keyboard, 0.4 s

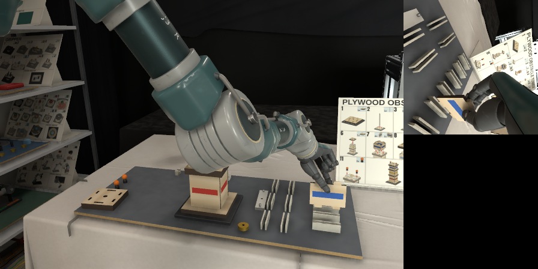R 299 385 769, 47 87 -17, 33 0 94, 1, tips 15 39 124, 24 55 126, 6 55 125, -10 40 61, -21 39 56. Base. Camera 498, -1 29 96, 100 5 0

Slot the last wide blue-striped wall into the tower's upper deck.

> r3 x1 ring 0 0 -2 little -1 1 -3
